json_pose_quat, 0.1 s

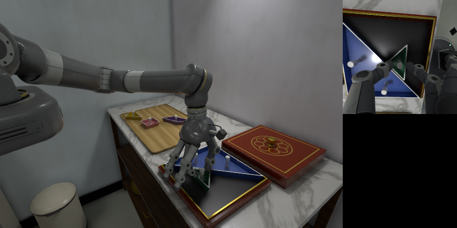R 460 -251 862, -7 -16 -98, -97 23 3, 29, tips 0 -27 176, 30 114 166, 0 25 178, -30 115 165. Camera 86 -511 1241, 64 67 -38, 70 -71 -5
{"arm": {"position": [0.460, -0.251, 0.862], "rotation": [0.077, 0.617, -0.782, 0.043], "gripper": 0.029, "thumb": [0.000, -0.027, 0.176], "index": [0.030, 0.114, 0.166], "middle": [0.000, 0.025, 0.178], "ring": [-0.030, 0.115, 0.165]}}

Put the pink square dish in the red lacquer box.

{"arm": {"position": [0.460, -0.251, 0.864], "gripper": 0.030, "thumb": [0.000, -0.028, 0.176], "index": [0.030, 0.124, 0.158], "middle": [0.000, 0.026, 0.178], "ring": [-0.030, 0.124, 0.158]}}
